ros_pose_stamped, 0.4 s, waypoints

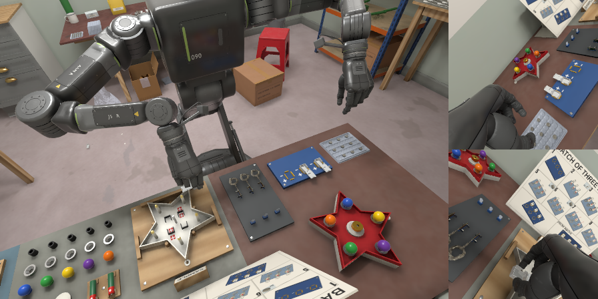R 423 -180 879, -1 0 -100, 100 10 -1, 7, tips 15 32 124, 16 63 125, 7 44 66, -10 41 59, -21 41 54. L 398 330 953, 0 0 -100, -94 35 0, 17, tips 15 -24 124, 15 -70 126, 6 -43 74, -10 -40 66, -21 -39 60. Base. Camera 817 -205 1420, -65 20 -74, 37 93 -8
right_pose: {position: {x: 0.4232, y: -0.1802, z: 0.8786}, orientation: {x: -0.672, y: -0.740, z: 0.001, w: 0.003}}
right_gripper: {position: 0.0066}
right_thumb: {thumb_x: 0.0153, thumb_y: 0.0319, thumb_z: 0.1241}
right_index: {index_x: 0.0155, index_y: 0.0630, index_z: 0.1249}
right_middle: {middle_x: 0.0067, middle_y: 0.0440, middle_z: 0.0660}
right_ring: {ring_x: -0.0097, ring_y: 0.0412, ring_z: 0.0592}
right_little: {little_x: -0.0214, little_y: 0.0410, little_z: 0.0538}
left_pose: {position: {x: 0.3979, y: 0.3299, z: 0.9528}, orientation: {x: 0.571, y: -0.821, z: 0.000, w: 0.001}}
left_gripper: {position: 0.0170}
left_thumb: {thumb_x: 0.0149, thumb_y: -0.0245, thumb_z: 0.1242}
left_index: {index_x: 0.0151, index_y: -0.0698, index_z: 0.1255}
left_middle: {middle_x: 0.0058, middle_y: -0.0431, middle_z: 0.0740}
left_ring: {ring_x: -0.0097, ring_y: -0.0404, ring_z: 0.0656}
left_little: {little_x: -0.0211, little_y: -0.0391, little_z: 0.0596}
base: {forward: 0.0000, left: 0.0000, turn_left: 0.000}

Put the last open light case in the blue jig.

right_pose: {position: {x: 0.4379, y: -0.0888, z: 0.8754}, orientation: {x: -0.486, y: -0.874, z: 0.000, w: 0.001}}
right_gripper: {position: 0.0000}
right_thumb: {thumb_x: 0.0160, thumb_y: 0.0371, thumb_z: 0.1227}
right_index: {index_x: 0.0162, index_y: 0.0584, index_z: 0.1236}
right_middle: {middle_x: 0.0066, middle_y: 0.0440, middle_z: 0.0659}
right_ring: {ring_x: -0.0097, ring_y: 0.0413, ring_z: 0.0589}
right_little: {little_x: -0.0212, little_y: 0.0403, little_z: 0.0543}
left_pose: {position: {x: 0.3980, y: 0.3300, z: 0.9528}, orientation: {x: 0.571, y: -0.821, z: 0.000, w: 0.000}}
left_gripper: {position: 0.0168}
left_thumb: {thumb_x: 0.0146, thumb_y: -0.0237, thumb_z: 0.1243}
left_index: {index_x: 0.0149, index_y: -0.0697, index_z: 0.1255}
left_middle: {middle_x: 0.0062, middle_y: -0.0432, middle_z: 0.0738}
left_ring: {ring_x: -0.0097, ring_y: -0.0403, ring_z: 0.0656}
left_little: {little_x: -0.0216, little_y: -0.0392, little_z: 0.0590}
base: {forward: 0.0001, left: -0.0001, turn_left: 0.000}
